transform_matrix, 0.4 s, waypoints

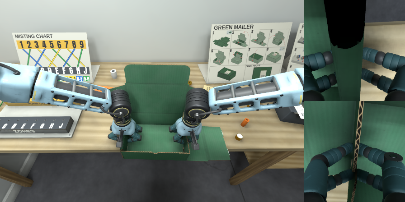R 407 -125 31, 6 1 -100, -8 100 0, 0, tips 18 -8 131, 19 7 127, -19 7 110, -19 -8 110. L 420 104 1, 1 4 -100, 4 100 4, 14, tips 19 14 109, 19 -15 109, -19 -15 109, -19 15 109. Base. Head 0 48. Camera 129 -1 561, 66 0 -75, 0 -100 0
right matrix: -0.995 -0.080 0.062 0.407 -0.079 0.997 0.007 -0.125 -0.062 0.003 -0.998 0.031; gripper: 0.000; thumb: 0.018 -0.008 0.131; index: 0.019 0.007 0.127; middle: -0.019 0.007 0.110; ring: -0.019 -0.008 0.110
left matrix: -0.999 0.043 0.007 0.420 0.043 0.998 0.037 0.104 -0.006 0.037 -0.999 0.001; gripper: 0.014; thumb: 0.019 0.014 0.109; index: 0.019 -0.015 0.109; middle: -0.019 -0.015 0.109; ring: -0.019 0.015 0.109
base: 0.000 0.000 0.000
head: 0.000 0.844

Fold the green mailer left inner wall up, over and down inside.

right matrix: -0.995 -0.081 0.060 0.408 -0.081 0.997 0.007 -0.125 -0.060 0.002 -0.998 0.030; gripper: 0.021; thumb: 0.017 -0.024 0.135; index: 0.019 0.024 0.132; middle: -0.019 0.020 0.109; ring: -0.019 -0.021 0.109
left matrix: -0.999 0.043 0.003 0.420 0.043 0.998 0.046 0.106 -0.001 0.046 -0.999 -0.008; gripper: 0.013; index: 0.019 -0.015 0.110; middle: -0.019 -0.014 0.110; ring: -0.019 0.014 0.109
head: 0.001 0.842
